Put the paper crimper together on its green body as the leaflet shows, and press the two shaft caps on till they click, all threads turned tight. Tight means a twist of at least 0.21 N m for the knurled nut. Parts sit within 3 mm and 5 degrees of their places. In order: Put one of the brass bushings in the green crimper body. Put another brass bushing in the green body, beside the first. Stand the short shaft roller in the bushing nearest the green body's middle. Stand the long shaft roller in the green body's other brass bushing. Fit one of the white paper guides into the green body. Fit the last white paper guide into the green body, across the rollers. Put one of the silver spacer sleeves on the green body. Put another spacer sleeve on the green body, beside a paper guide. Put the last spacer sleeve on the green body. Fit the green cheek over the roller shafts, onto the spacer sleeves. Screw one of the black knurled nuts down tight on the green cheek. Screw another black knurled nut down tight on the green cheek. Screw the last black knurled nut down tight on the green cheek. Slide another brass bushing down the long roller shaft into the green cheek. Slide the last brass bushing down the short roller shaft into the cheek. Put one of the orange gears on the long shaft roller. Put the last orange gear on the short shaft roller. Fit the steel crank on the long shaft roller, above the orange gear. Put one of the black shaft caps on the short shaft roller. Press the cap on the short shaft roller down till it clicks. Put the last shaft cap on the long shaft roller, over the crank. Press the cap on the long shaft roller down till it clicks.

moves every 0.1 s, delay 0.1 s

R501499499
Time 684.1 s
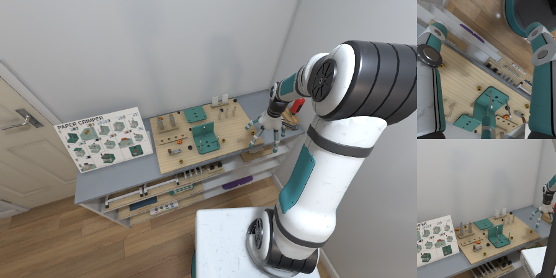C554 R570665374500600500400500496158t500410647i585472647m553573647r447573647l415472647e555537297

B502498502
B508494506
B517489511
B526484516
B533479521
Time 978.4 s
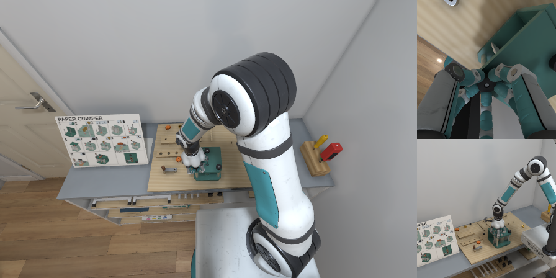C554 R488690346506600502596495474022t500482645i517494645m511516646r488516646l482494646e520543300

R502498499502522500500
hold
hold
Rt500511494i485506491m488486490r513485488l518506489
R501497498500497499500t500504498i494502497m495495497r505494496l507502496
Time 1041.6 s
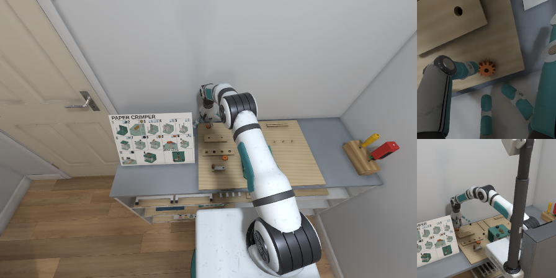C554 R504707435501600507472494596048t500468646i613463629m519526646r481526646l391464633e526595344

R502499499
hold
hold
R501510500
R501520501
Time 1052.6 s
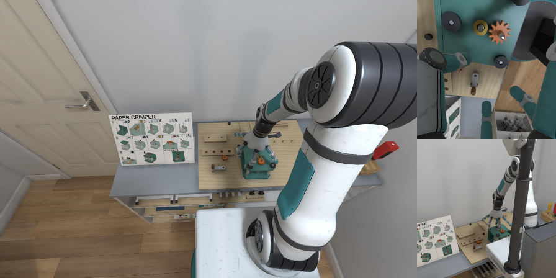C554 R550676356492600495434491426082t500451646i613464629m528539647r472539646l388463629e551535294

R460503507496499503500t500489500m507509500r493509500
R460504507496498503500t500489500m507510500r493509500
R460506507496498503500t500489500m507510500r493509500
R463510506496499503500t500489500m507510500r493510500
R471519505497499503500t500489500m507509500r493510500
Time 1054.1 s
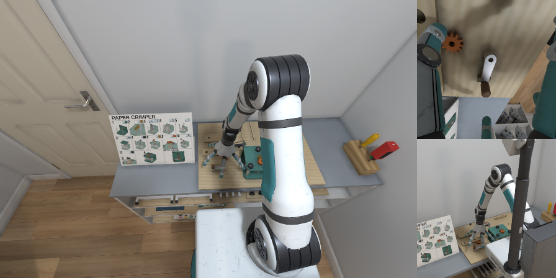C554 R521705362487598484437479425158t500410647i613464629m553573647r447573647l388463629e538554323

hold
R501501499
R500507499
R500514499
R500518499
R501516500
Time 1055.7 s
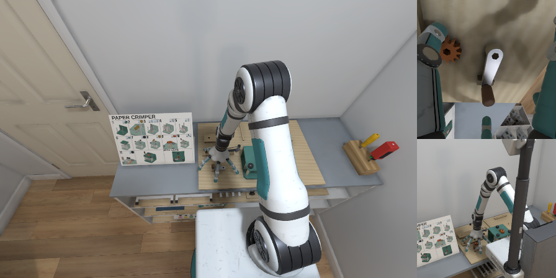C554 R513714359487598484437479425158t500410647i613464629m553573647r447573647l388463629e532560327

R491499495
R491499496
R491499496
R491499496
R496497498
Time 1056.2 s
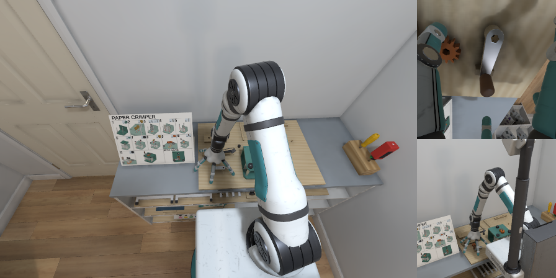C554 R508714357487598484437479425158t500410647i613464629m553573647r447573647l388463629e529560326

R502496500
hold
hold
hold
R501488499500502500500t500502500m499499500r501498500
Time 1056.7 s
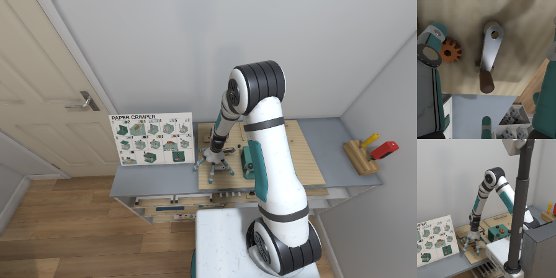C554 R507713357487598484437479425158t500410647i613464629m553573647r447573647l388463629e529559325

R501477500499507499500t500506500m497496500r503495500
R502474502498522496500t500509500m495493500r505493500
R503477504496536493500t500510500m494492499r506492499
R503480504495543491500t500510500m494492499r506492499
R503483505496545491500t500507500m494492500r506492500
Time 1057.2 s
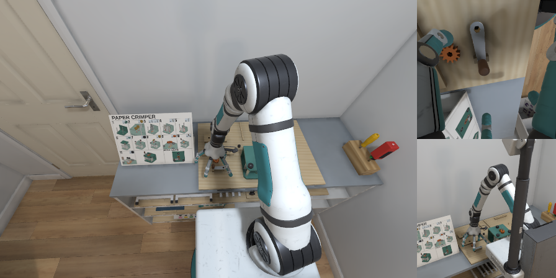C554 R508702359488598485412482456142t500421647i613464629m546564647r454564647l388463629e531553320

R503485505496545492500t500505500m494492500r506492500
R503486505496546492500t500505500m494491500r506491500
R503486505497547491500t500506500m494491500r506491500
R503487505497548491500t500507500m494491500r507491500
R503488506497548492500t500508500m493491500r507491500
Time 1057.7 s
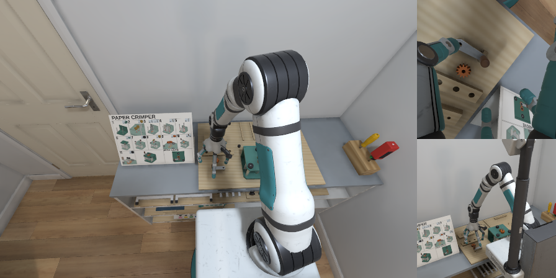C554 R509694362492599487412499548111t500433647i613464629m536550647r464550647l388463629e532548314

R504488506498548493500t500508500m493491500r507491500
R504489505498548493500t500508500m493491500r507490500
R503490504498548492500t500508500m493490500r507490500
R503490505499548492500t500508500m493490500r507490500
R503490505499548493500t500509500m493490500r507490500
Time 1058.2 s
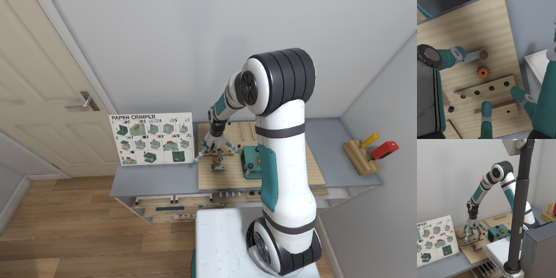C554 R511689365496599489475510596083t500444647i613464629m527538647r473537647l388463629e532547312

R503490505500548494500t500510500m493490500r507491500
R504491505500548493500t500511500m497495500r503496500
R503492505500548493500t500511500m497496500r503496500
R503493505501549494500t500511500
R503493505501550494500t500506500
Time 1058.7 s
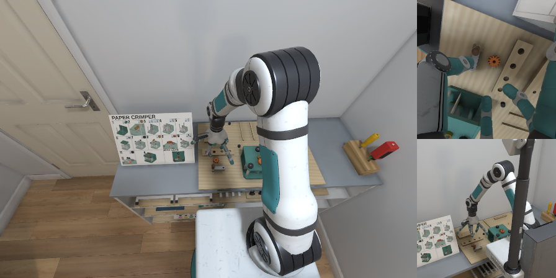C554 R512685369499600491561508579056t500460647i613464629m520527647r480527647l388463629e533545311

R504494505502550494500t500506500
R504495506502550494500t500504499i499500501m498497499r502497499l500500501
R503503505502548494500t500502500i500499500m500499500r500499500l499500500
R503515505502545495500t500501500r499500500
R502532503502533497500r499501500
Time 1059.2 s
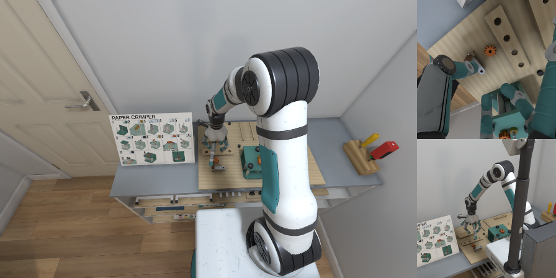C554 R513686372503600493600496491047t500467647i613463629m519525647r482525647l387463629e532547313

R502547501502515498500m500501500
R501549499501504499500i500501500
R501539499
R501523498
R501509498
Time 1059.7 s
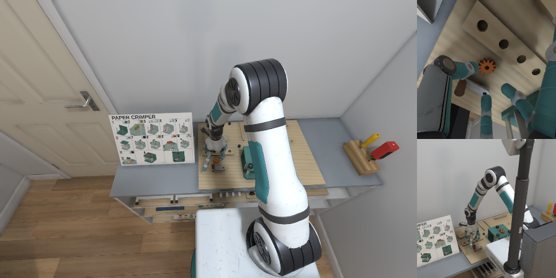C554 R514707373504600493597494477048t500468647i613464629m519526647r481526646l388464630e529557323

hold
hold
hold
R502510499
R503520499500501501500
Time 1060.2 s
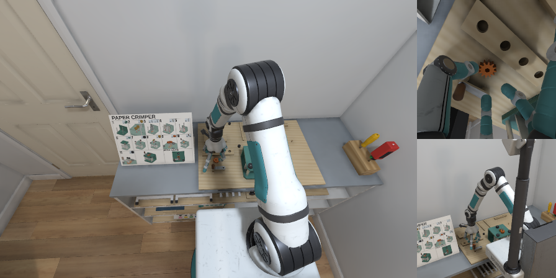C554 R514708373504600494597494478048t500468647i613464629m519526647r481526646l388464630e528559325

R503525498
R502523498
R501514498
R501504499
hold
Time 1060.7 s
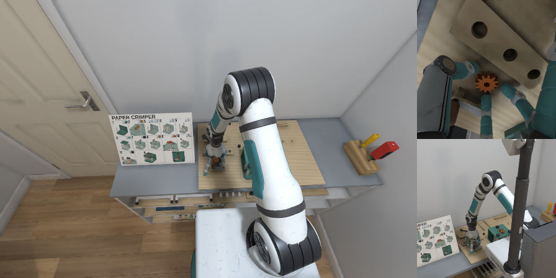C554 R514719372503600494597495477048t500468646i613464629m519526647r481526646l388464630e527566330

hold
Rt500503500m498497500r502498500
Rt500507500m496494500r504495500
Rt500510500m494491500r506492500
Rt500508500m497495500r504494500
Rt500506500m496495500r503496500
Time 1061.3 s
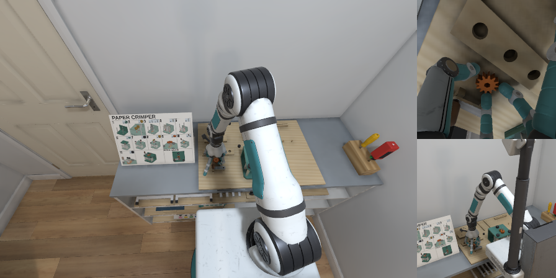C554 R514718372503600494597496477038t500473647i613464629m515521647r484522647l388464630e527566330

Rt500503499m498498499r501498499
Rt500509495i496501503m496494496r504495496l501500501
Rt500514493i494501505m494490494r506491495l504501504
Rt500515492m493490494r507491495l507502506
R501500498499500499500i494502505l507502506
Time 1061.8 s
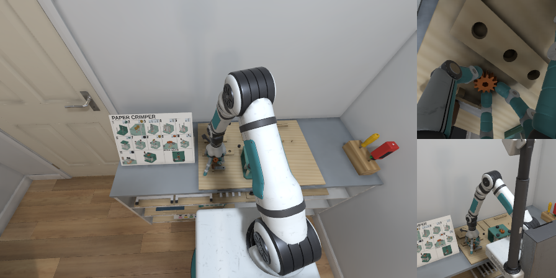C554 R514719372503600494597496477029t500477646i612463629m513518646r487518646l389464631e527566330

Rm494490494r505491495l506502505
Rl505502504
Rm496489495l504502503
R501495498
R501485499
